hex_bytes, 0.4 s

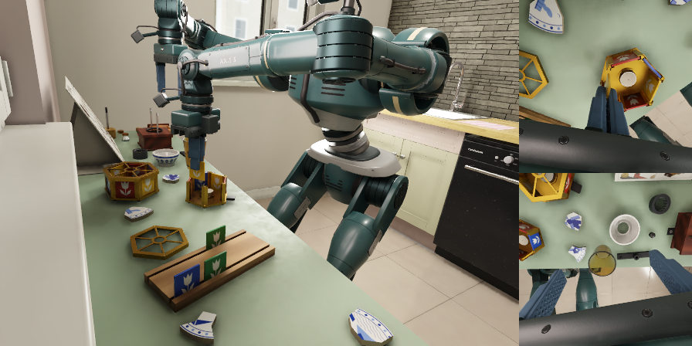R -239 105 909, 0 100 0, -67 0 74, 110. L -123 234 674, 0 100 0, 47 0 88, 2. Base. Camera 339, 3 34 94, 100 -8 0

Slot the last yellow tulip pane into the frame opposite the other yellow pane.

80080080080080080000081B8098B6815823804FFF800800800
